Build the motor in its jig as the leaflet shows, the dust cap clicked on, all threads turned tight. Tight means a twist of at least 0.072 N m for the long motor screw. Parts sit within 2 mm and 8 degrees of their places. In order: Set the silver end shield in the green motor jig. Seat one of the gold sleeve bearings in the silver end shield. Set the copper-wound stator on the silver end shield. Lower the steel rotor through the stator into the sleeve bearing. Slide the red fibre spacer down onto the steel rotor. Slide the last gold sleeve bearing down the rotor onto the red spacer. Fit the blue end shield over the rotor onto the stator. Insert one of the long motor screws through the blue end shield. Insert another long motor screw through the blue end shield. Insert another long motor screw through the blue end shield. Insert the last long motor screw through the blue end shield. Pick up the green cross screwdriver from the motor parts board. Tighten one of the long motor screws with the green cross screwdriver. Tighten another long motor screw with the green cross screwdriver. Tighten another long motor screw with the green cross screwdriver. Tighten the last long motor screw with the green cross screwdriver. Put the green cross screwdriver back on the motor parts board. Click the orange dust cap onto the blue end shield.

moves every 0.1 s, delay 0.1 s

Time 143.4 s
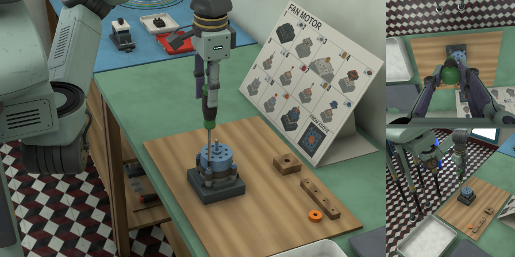C533 R508644502500600500461500592031e442613556

R501500499500441500500e500499499
R501499499500441500500e502501500
R501500500500441500500e501500500
R502500500500441500500e502501500
R502500500500442500500e501500500
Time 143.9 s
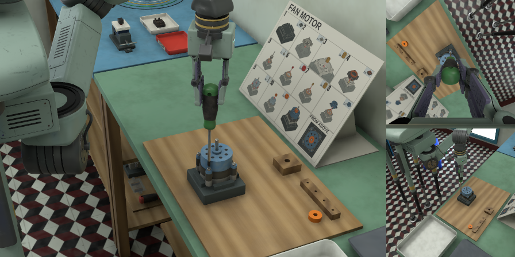C533 R509644502500600500400500508031e442612556

R501500501500442500500e502502501
R501500501500441500500e500500500
R501500501500442500500e501501500
R501499501500441500500e500500500
R500499501500443500500e501501501
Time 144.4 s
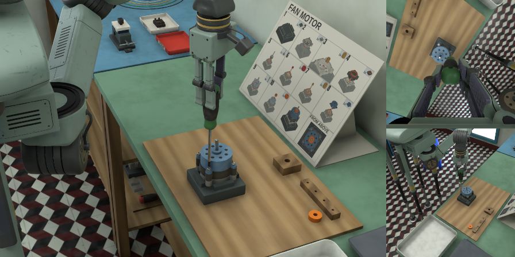C533 R510644502500600500448500415031e443613556

R500500502500443500500e500500500
R500500502500442500500e498498499
R499500501500442501500e499500500
R499500501500442500500e499500500
R499500501500442500500e497497498
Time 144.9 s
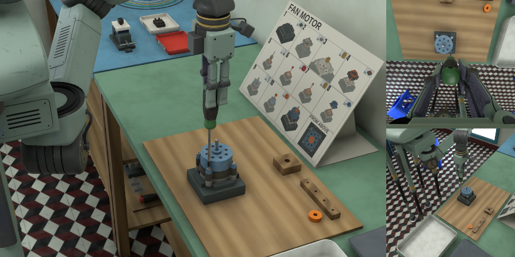C533 R510644503500600500551500414031e442613556

R499499500500441500500e499500500
R499500500500445500500e498498499
R499504500500466501500
R499507500500492501500
R500505500500523500500
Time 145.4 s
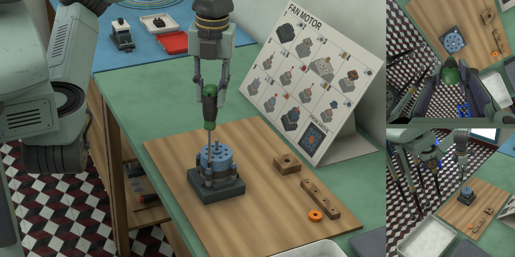C533 R509646503500600500598500481031e440611555

R501502500500547500500
R502502500500558500500e527530512
R501502499500559500500e518520507
R501502499500560500500e509510503
R501502499500560500500e502501500
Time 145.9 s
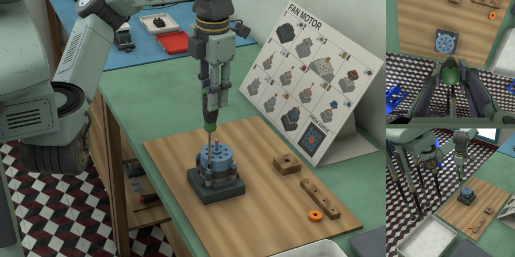C533 R510646503501600500546500411031e449622560

R500502499500560501500e500500500
R500502499500560500500e501501500
R500502499500560500500e500500500
R500502499500561501500e500500500
R499502499500561500500e502502500
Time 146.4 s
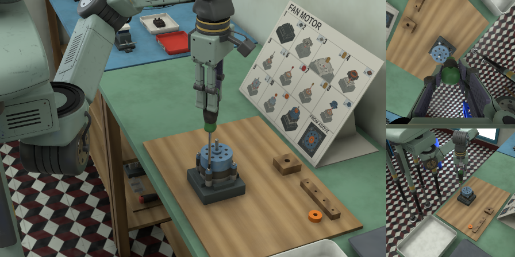C533 R510646502500600500440500420031e450622560

R499502500500559500500e499500500
R499502500500561500500e499500500
R499502500500560500500e498499500
R499502500501561500500e499499500
R499502501500560500500e502503501
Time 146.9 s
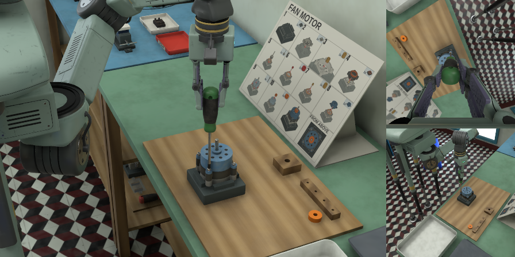C533 R509646502500600500402500518031e450622560

R499502501500559500500e499502501
R499502501500561500500e499502501
R499502501500560500500e497500501
R499502502500560500500e499501501
R500502502500561500500e504506502
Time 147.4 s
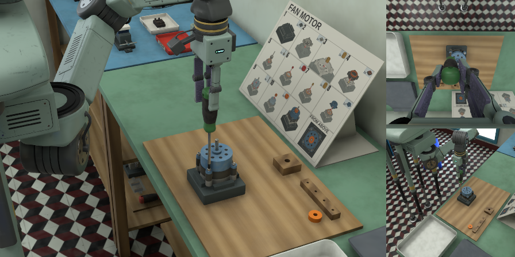C533 R508646502500600500473500596031e450623560

R500502501500555500500e509512503
R500502501500536500500
Re502504501
hold
hold
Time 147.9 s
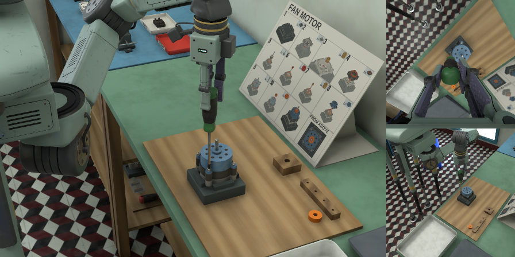C533 R508646503500600500536500593031e453626561

R500497500500495500500
R500494499500486500500
R500494499500468500500
R500497499500451500500e473467488
R500499499500443500500e473468487
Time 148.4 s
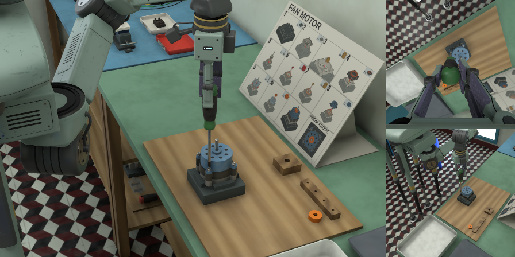C533 R508645503500600500502500600031e449621559

R500500499500443500500e485482491
R501500499500442500500e497496498
R502500499500442500500e501499500
R502500499500442500500e502500500
R501500500500442500500e500500500
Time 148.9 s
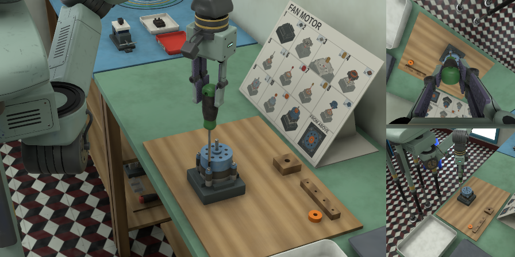C533 R509645502500600500412500548031e442612556

R501500500500443500500e502502501
R501500500500443500500e501500500
R502500501500441500500e502501500
R501499501500442500500e500500500
R501499501500441500500e502502501
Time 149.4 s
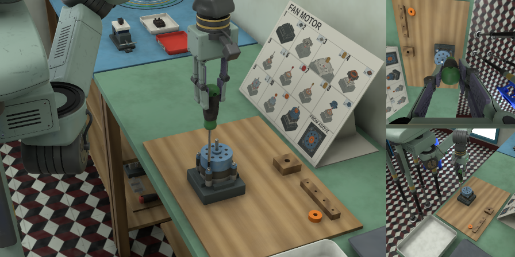C533 R510645502500600500416500445031e442612556

R500500501500442500500e500500500
R500500501500441500500e497497498
R500500502500441500500e499499499
R500500502500442500500e500500500
R500500501500442500500e501502501
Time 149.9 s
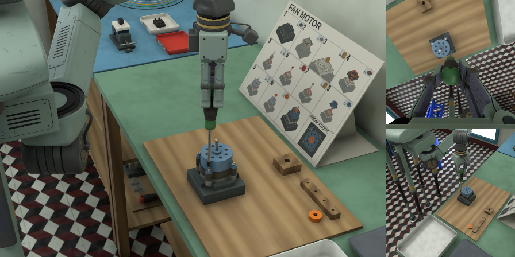C533 R510645503500600500510500400031e442612556

R499500501500441501500e500500500
R499499501500442501500e498498499
R499499501500443500500e498499499
R499501500501446500500e500502501
R499504500500465500500
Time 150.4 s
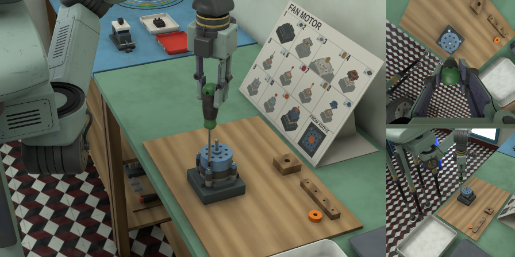C533 R509644503500600500593500462031e441612556

R500507500500492500500e501505503
R500505500500523500500e514518509
R501502499500547500500e521524511
R502502499500558500500
R501502499500560500500e517518506
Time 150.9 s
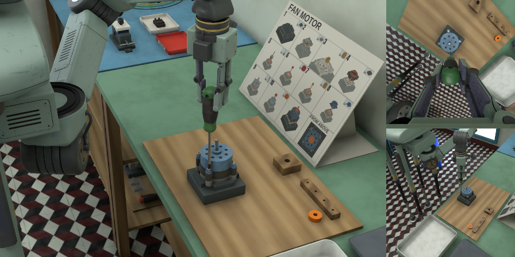C533 R509646503500600500580500440031e446618558

R501502499499561500500e505506502
R500502499499560500500e500501500
R500502499500561501500e502501500
R500502499500561501500e502501500
R500502499500561501500e500500500
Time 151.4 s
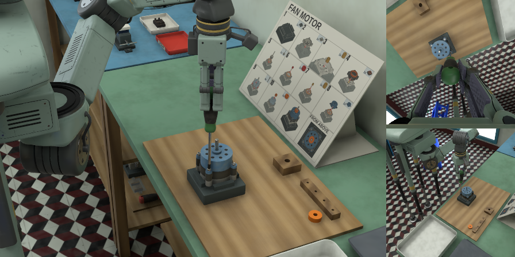C533 R510646502500600500481500402031e450622560

R499502499500560500500e500500500
R499502499500559500500e500501501
R499502500500560501500e499499500
R499502500500560501500e499500500
R498502500500561500500e498500500
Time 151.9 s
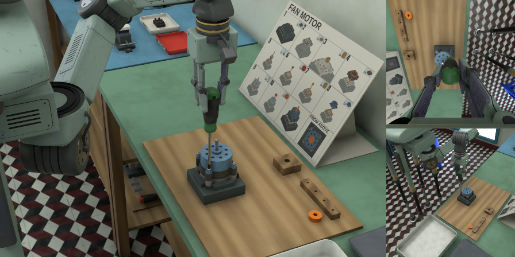C533 R509646502500600500404500473031e450622560

R498502500500561500500e499500500
R499502501500559500500e501502501
R499502501500561500500e499501501
R499502501500561500500e499501500
R499502501500560500500e497500500
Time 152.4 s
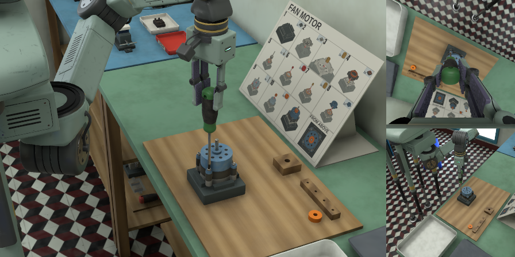C533 R508646502500600500434500575031e450623560

R500502502500561500500e499501501
R500502502500561500500e505508503
R500502501500557500500e506509503
R500502501500535500500
Re500502501
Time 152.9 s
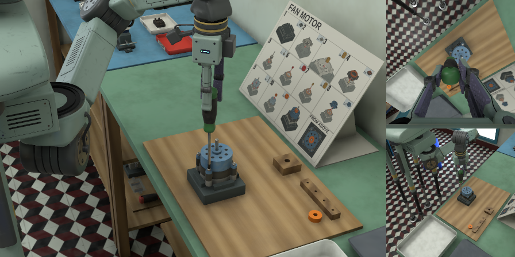C533 R508646503500600500532500595031e451625561

R500502500500503500500
hold
hold
R500497500500494500500
R500494500500485500500
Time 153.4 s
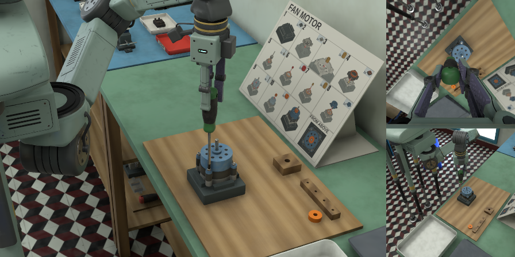C533 R508646503500600500536500593031e452625561

R500494499500468500500e481477493
R500497499500451500500e472467488
R500499499500443500500e477474489
R500500499500443500500e490488494
R501500499500442500500e499498498
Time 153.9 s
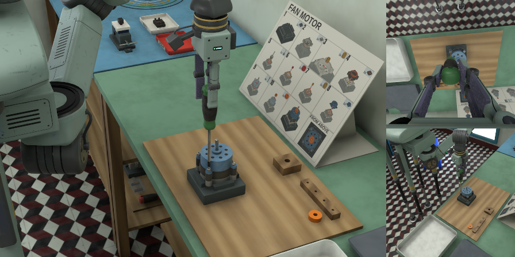C533 R508645502500600500460500592031e443614556

R501500499500443500500e501500499
R501500499500442500500e502501500
R501500500500441500500e501499500
R502500500500441500500e502501501
R502500500500442500500e501500500
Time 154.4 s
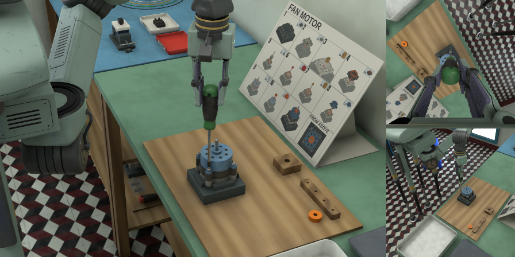C533 R509645502500600500400500508031e442613556

R501500501500441500500e502501500
R501499501500443500500e500500500
R501499501500443500500e498498499
R501500501500442500500e500500500
R500500501500442500500e500500500
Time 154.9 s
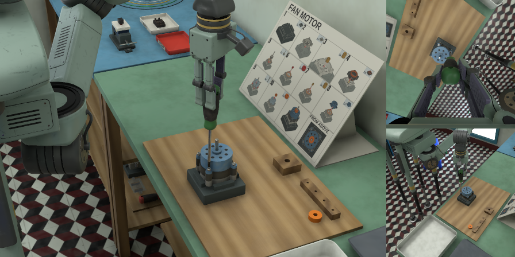C533 R510645502500600500447500415031e442612556

R500500501500441500500e501502501
R499500502500441500500e500501500
R499500502500441501500e497497498
R499499501500442501500e499498499
R499499500501443500500e499500500
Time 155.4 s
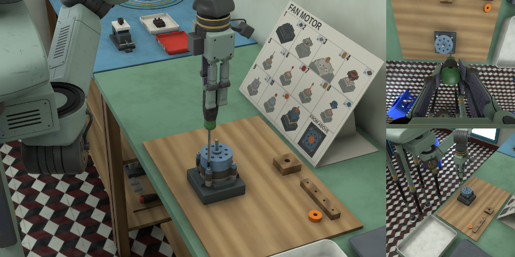C533 R509645503500600500551500414031e442612556

R499500500501441500500e500502501
R499501501500445500500e497499500
R500504500500465500500
R500507500500491500500
R500505500500523500500
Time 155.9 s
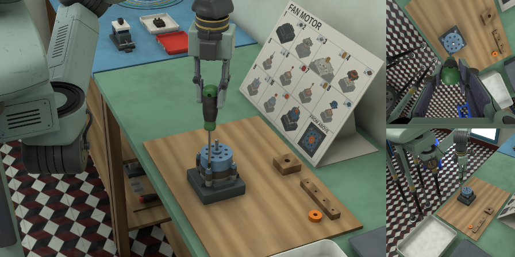C533 R509646503500600500598500481031e441612555

R501502500499547500500
R501502499500558500500e527530512
R501502499500560500500e518519506
R501502499500561500500e507508502
R501502499499560501500e502501500
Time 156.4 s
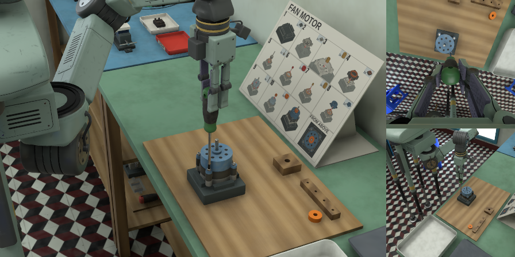C533 R510646503501600500546500411031e449622560

R500502499500559501500e502501500
R500502499500561500500e500500500
R499502499500561500500e500500500
R499502499500560501500e502502501
R499502499500560501500e500500500
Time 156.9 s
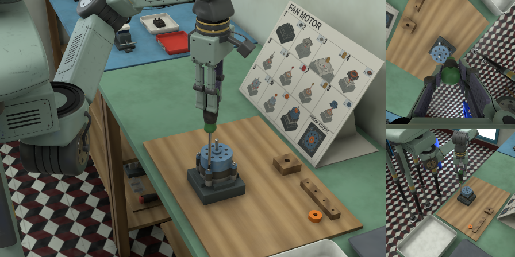C533 R510646502501600500441500419031e450622560

R499502500500561501500e499500500
R499502500500560500500e501502501
R499502500500560500500e500500500
R499502500500560500500e499500500
R498502500500560500500e497499500
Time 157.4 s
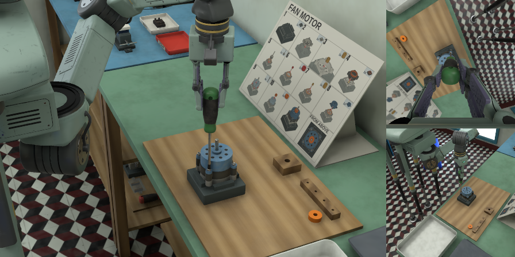C533 R509646502500600500402500518031e450623560

R499502501500560500500e499501501
R499502501500561500500e502505502
R499502501500561500500e500502501
R499502501500560500500e499501501
R500502502500560500500e503506502
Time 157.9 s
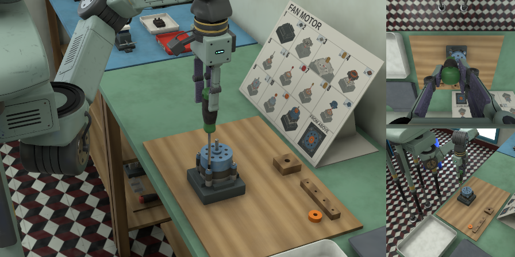C533 R508646502500600500472500596031e450623560

R500502502500557500500e509513503
R500502501500536500500e507509502
R500502500500514500500
hold
hold
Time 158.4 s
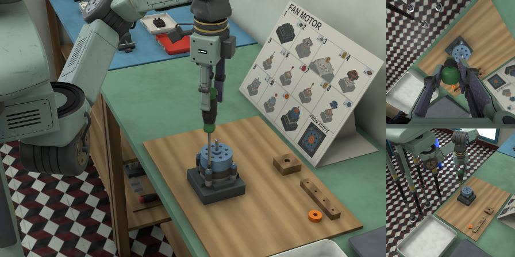C533 R508647503500600500536500593031e453626561

R500497500500495500500
R500494500500486500500
R500494499500468500500
R500498499500451500500e472468489
R500499499500444500500e473470488
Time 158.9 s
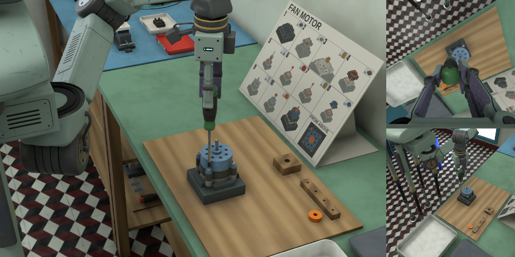C533 R508645503500600500512500599031e449621560

R500499499500443500500e485483492
R501500499500442500500e497496498
R502500499500442500500e500499499
R502500499500443500500e502501500
R501500500500441500500e500499500
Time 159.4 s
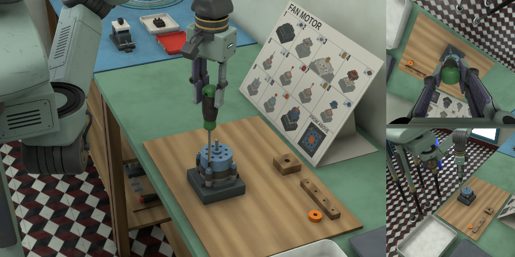C533 R509645502500600500412500548031e442613556

R501500500500443500500e501501501
R501500500500441500500e501500500
R501500501500441500500e502502501
R501499501500442500500e500500500
R501499501500443500500e498497498
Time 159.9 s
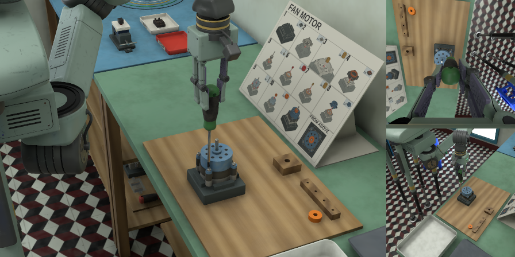C533 R509645502500600500416500445031e443613556

R501500501501441500500e500499499
R500500501501441500500e500500500
R500500501500442500500e501502501
R500499502500442500500e499501501
R500500502500442500500e497498499
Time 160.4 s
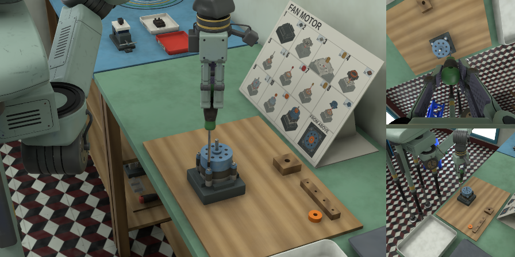C533 R510645503500600500510500400031e442613556

R499500501500441500500e498499500
R499500500500442500500e499500500
R499500500500441500500e498499500
R499500501500446500500e499501501
R499503500500467500500e501504502
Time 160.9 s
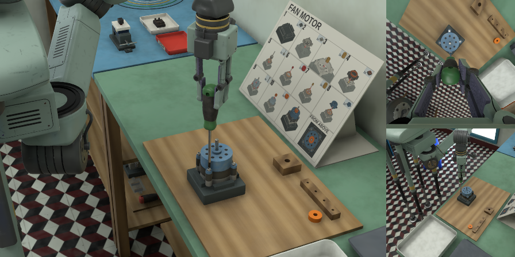C533 R509645503500600500593500462031e441612556

R500507500500491501500
R501506500500522501500
R501502499500547500500e519523511
R501502499499558500500
R501502500499561500500e514517506
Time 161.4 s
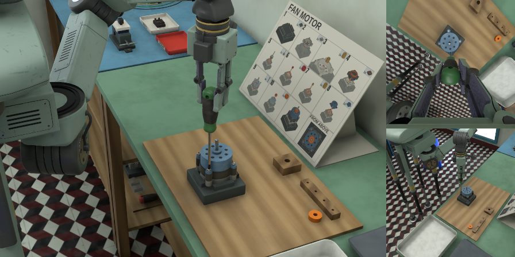C533 R509647503500600501580500440031e446618558

R501502499499560500500e503505502
R500502499500561500500e502503501
R500502499500560500500e501501500
R500502499500560501500e500500500
R499502499500561501500e501500500
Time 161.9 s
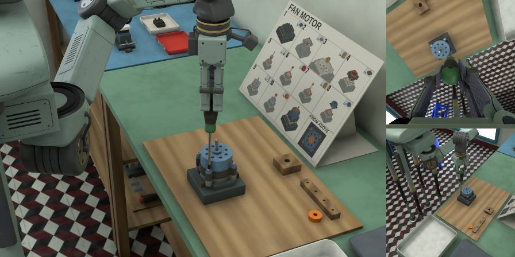C533 R510647503500600500482500402031e450623560

R499502499500561500500e501501500
R499502499500561501500e500500500
R499502499500561501500e500500500
R498502500500561500500e500502501
R498502500500561500500e499501501
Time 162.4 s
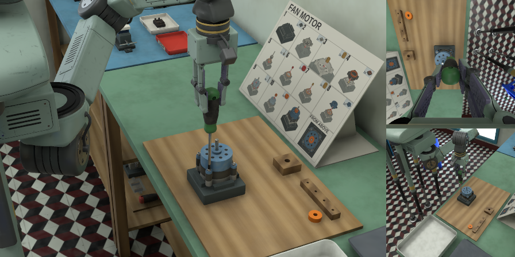C533 R509647502500600500404500473031e451623560

R499502500500562500500e499500500
R499502500501561500500e498499500
R499502501500560500500e498500500
R499502502500561500500e499502501
R499502502500561500500e498501501
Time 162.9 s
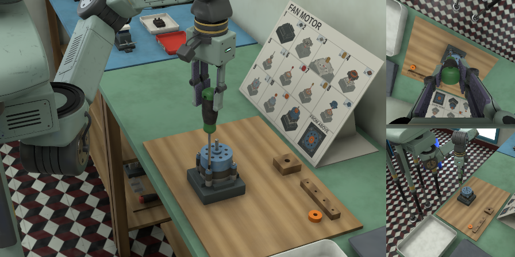C533 R509647502500600500434500575031e450623560

R499502501500560500500e499501501
R500502501500561500500e501503501
R500502501500557500500e505507502
R500502501500536500500
hold
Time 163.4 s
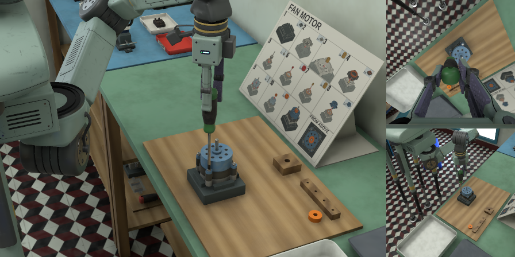C533 R508647503500600500532500595031e451624561

R500502500500503500500
hold
R500501500500500500500
R500497500500495500500
R500494500500486500500
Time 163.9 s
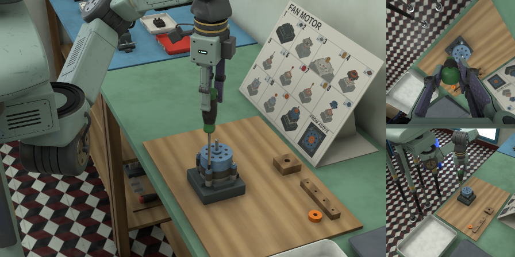C533 R508647503500600500535500594031e452626561

R500495499500468500500e480476493
R500497499500451500500e471467488
R500499499500444500500e474471487
R500500499500443499500e489488494
R501500499500441500500e497496498
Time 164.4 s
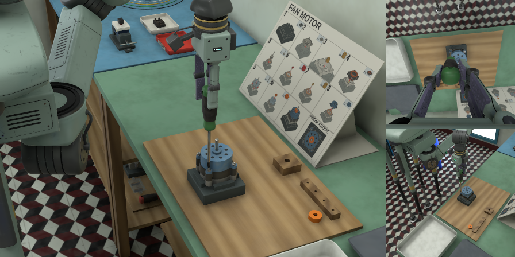C533 R508645502500600500461500592031e442614556

R502500499500442500500e502500500
R501500500500441500500e501500500
R501499500500442500500e502501501
R501499500500442500500e501499500
R502500500500442500500e502501500
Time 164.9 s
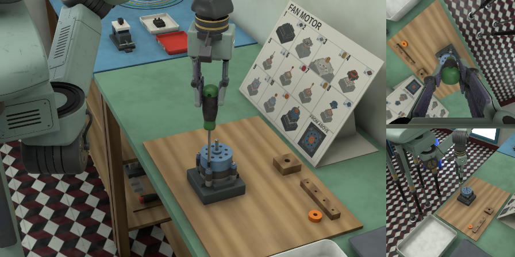C533 R509645502500600500400500508031e442613556

R501500500500441500500e500500500
R501500501500442500500e502502501
R501500501500442500500e500500500
R501500501500441500500e501502501
R500499501500442500500e500500500
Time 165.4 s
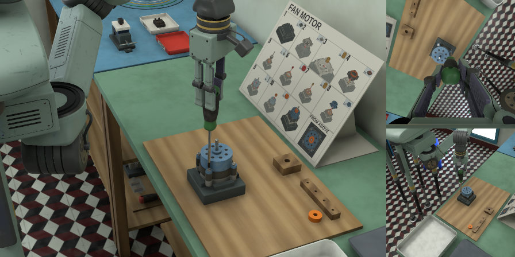C533 R510645502500600500447500415031e443613556

R500500502500442500500e497498499
R500500502500441500500e499500500
R499500501500442500500e499500500
R499500501500442500500e497497498
R499500501500442501500e499499499
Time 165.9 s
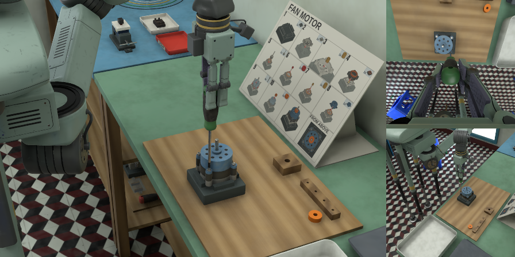C533 R510645503500600500551500414031e442613556

R499499501500441501500e500500500
R499500500500446500500e499500500
R499504500500467500500
R499507500500491500500e501504502
R500505500500520500500e512516508
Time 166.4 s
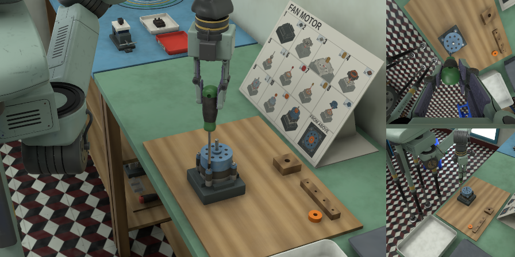C533 R509646503500600500598500480031e440612556

R501502499500542500500e519522510
R502502499500551501500
R501502499500553501500e518520508
R501502500499555500500e507508503
R500502500499554500500e503504501
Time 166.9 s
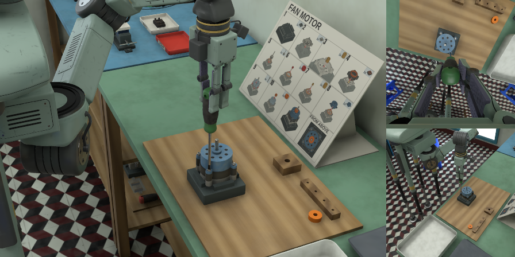C533 R510647503500600500555500416031e449622560

R500502499500555500500e502502500
R500502498500555500500e503502500
R500502499500555501500e502500500
R500502499500555501500e502502501
R499502499500556500500e500500500
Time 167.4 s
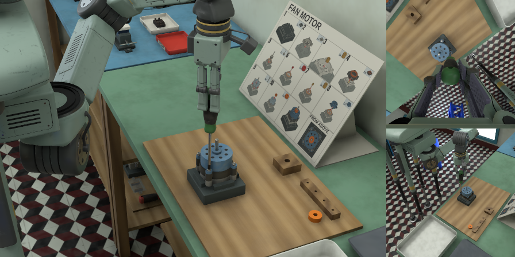C533 R510647502500600500460500408031e450622560

R499502499500555500500e502502500
R499502499500556500500e502502500
R499502499500552500500e501501500
R499502500500534500500
R500502500500513500500
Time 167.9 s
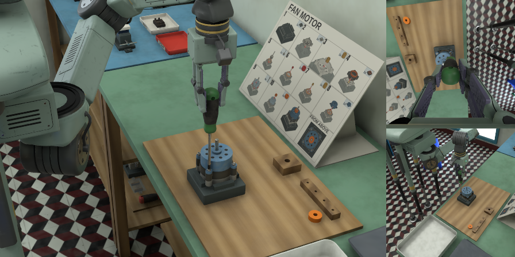C533 R509647502500600500403500477031e450623560

hold
hold
R500502500501497500500
R500502500500493500500
R500502500500494500500
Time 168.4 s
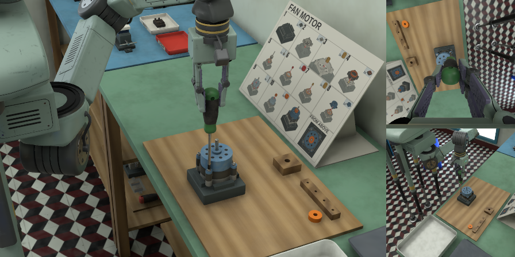C533 R509647502500600500403500477031e450623560

R500500500
R500490500
R500477500500497500500
R500466502500486500500e492473487
R500464504500474500500
